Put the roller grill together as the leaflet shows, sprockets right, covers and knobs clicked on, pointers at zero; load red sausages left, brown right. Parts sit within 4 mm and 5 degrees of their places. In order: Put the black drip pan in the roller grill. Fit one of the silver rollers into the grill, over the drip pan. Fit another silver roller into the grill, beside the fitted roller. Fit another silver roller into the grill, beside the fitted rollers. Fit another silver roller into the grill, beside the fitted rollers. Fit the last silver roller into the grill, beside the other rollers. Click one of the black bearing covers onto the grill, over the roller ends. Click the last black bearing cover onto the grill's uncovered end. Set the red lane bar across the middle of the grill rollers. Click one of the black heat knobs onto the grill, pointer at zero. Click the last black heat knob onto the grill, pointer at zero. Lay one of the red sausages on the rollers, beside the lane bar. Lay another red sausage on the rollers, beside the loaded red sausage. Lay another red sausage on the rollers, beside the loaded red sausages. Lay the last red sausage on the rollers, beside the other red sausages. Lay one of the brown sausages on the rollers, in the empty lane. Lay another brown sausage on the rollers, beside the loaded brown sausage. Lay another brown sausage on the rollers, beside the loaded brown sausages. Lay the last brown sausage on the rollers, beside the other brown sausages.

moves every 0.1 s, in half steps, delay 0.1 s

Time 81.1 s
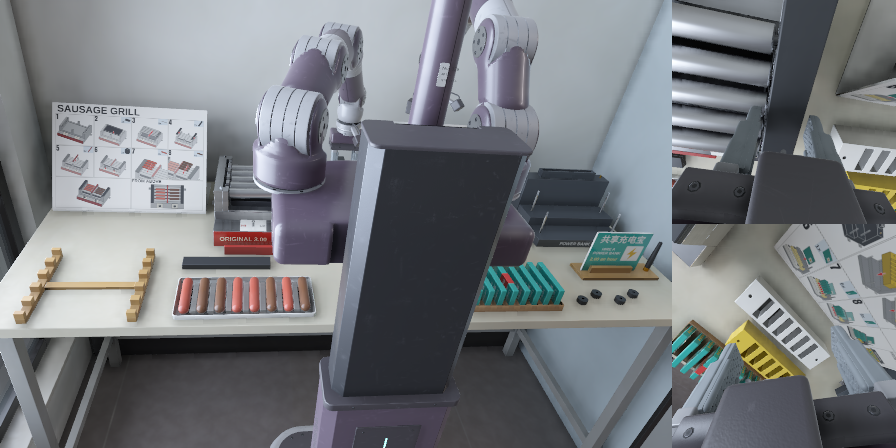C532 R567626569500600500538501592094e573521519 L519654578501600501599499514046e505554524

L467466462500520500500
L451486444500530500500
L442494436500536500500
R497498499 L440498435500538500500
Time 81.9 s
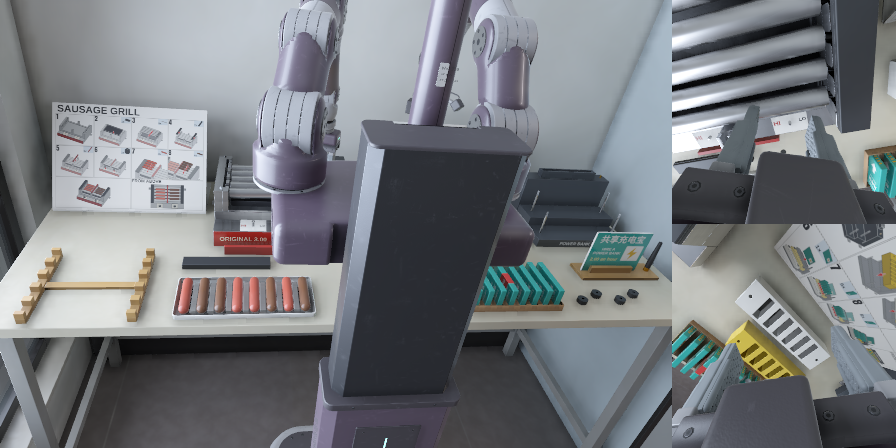C532 R567626569500600499538501592094e573521519 L498650556501600501595499468050e493535516

L440500435501538502500
L440500435498538501500
L440500435498538501500
L440500435499538503500
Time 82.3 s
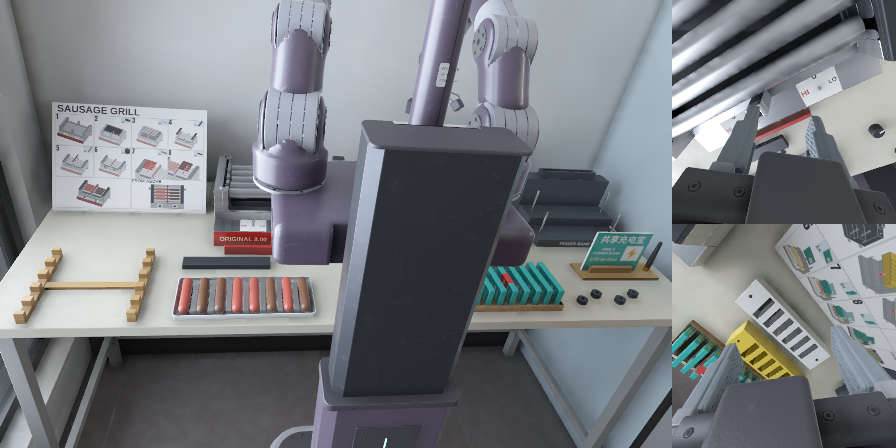C532 R567626569500600500538501592094e573521519 L485650543501600501582500443050e485530512

L441500433499536503500
L442506435499536503500
L440518435499538503500
L440534435499538503500
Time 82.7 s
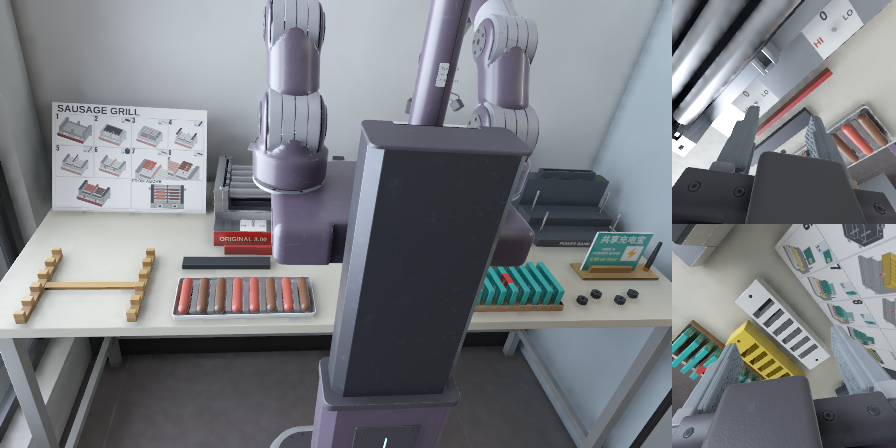C532 R567626569500600500538500592094e573521519 L472652530500600501564501423050e476528508

Re501504502 L440548435500538500500e437532512
Re498502501 L442556435500538500500e437546499
Re501498502 L440558435500538500500e442556468
L440556437500536500500
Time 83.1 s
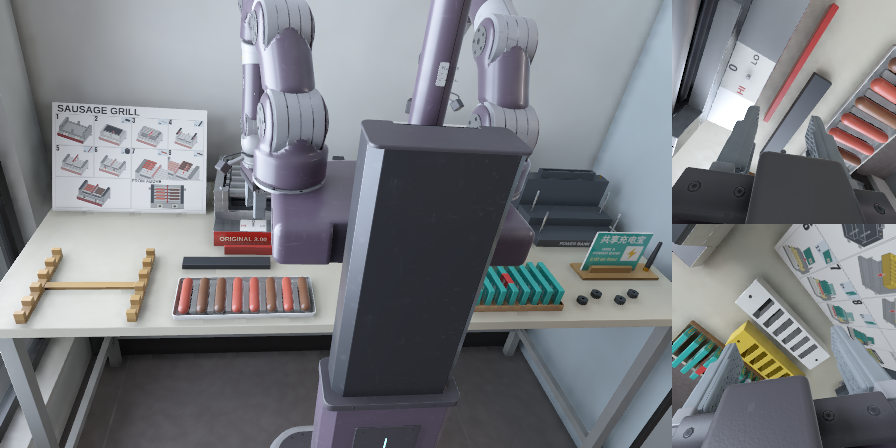C532 R567627569500600500538500592094e573521519 L459663516500600501540501409050e463537508

L441554439500536500500
L447548445501532502500
L460538458501526502500
L473522473501516502500
